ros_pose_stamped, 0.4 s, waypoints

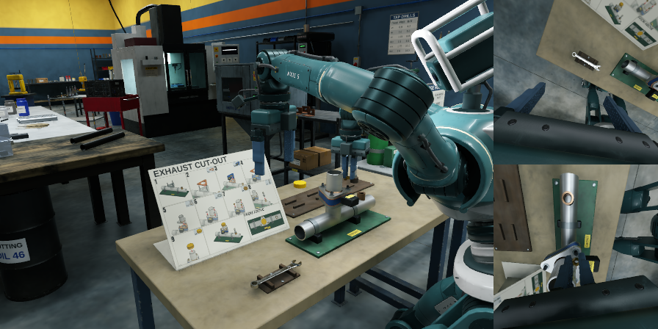R 346 -59 186, 0 0 -100, -100 -1 0, 12. L 352 370 335, 0 0 -100, 0 -100 0, 110. Base. Camera -58 1002 554, 59 -76 -28, -80 -60 -4
right_pose: {position: {x: 0.3457, y: -0.0588, z: 0.1857}, orientation: {x: -0.711, y: 0.704, z: 0.001, w: 0.000}}
right_gripper: {position: 0.0124}
left_pose: {position: {x: 0.3516, y: 0.3705, z: 0.3354}, orientation: {x: -1.000, y: -0.001, z: 0.000, w: 0.000}}
left_gripper: {position: 0.1100}
base: {forward: 0.0000, left: 0.0000, turn_left: 0.000}

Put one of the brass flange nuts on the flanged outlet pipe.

right_pose: {position: {x: 0.3461, y: -0.0598, z: 0.1756}, orientation: {x: -0.708, y: 0.707, z: 0.001, w: 0.003}}
right_gripper: {position: 0.0101}
base: {forward: -0.0002, left: 0.0002, turn_left: 0.000}
